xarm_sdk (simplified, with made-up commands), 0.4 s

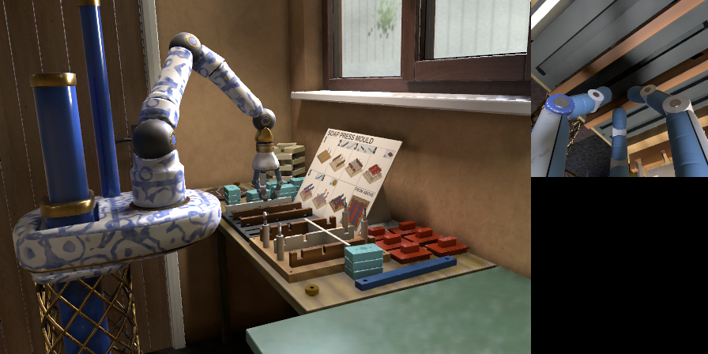R 427 168 78, -1 -1 -100, 46 -89 1, 22, tips 0 -19 147, 17 10 147, -16 9 147. Base. Camera -78 -1224 468, 33 92 -21, 94 -35 -4
arm.set_servo_cartesian([426.7, 167.6, 78.4, 179.7, 1.1, 27.4])
arm.set_gripper_position(133)
arm.move_thumb(0.0, -19.0, 146.9)
arm.move_index(16.8, 9.8, 146.8)
arm.move_middle(-16.4, 9.5, 146.6)
base.move(0.0, 0.0, 0.0)

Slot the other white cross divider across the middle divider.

arm.set_servo_cartesian([408.6, 247.4, 77.0, 179.8, 0.3, 9.8])
arm.set_gripper_position(131)
arm.move_thumb(0.0, -19.1, 146.9)
arm.move_index(16.8, 9.9, 146.8)
arm.move_middle(-16.6, 9.0, 146.6)
base.move(-0.1, 0.2, 0.0)
